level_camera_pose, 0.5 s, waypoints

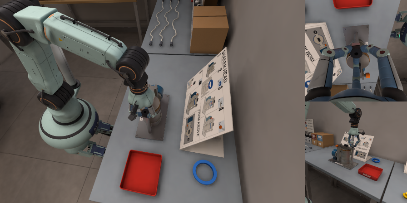R -79 535 331, 0 100 0, -71 0 71, 24, tips 0 -20 146, 18 10 145, -17 10 146. Camera 731, -8 81 58, 100 9 0
R480634333500600500429500571024t500500500i500500500m500500500

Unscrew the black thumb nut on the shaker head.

R480633333500600500418500557003t500503499i496497498m504497498
